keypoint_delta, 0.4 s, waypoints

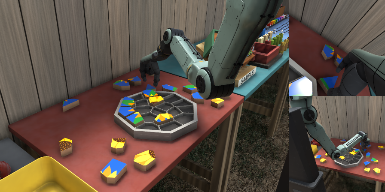R 26 544 1182, 1 100 0, -67 0 75, 34, tips 20 19 149, 20 92 150, 8 52 90, -13 48 79. Base. Camera 606, 0 47 88, 100 0 0

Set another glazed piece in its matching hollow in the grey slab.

R501500501518499517482499482t500500500m500500500r500500500
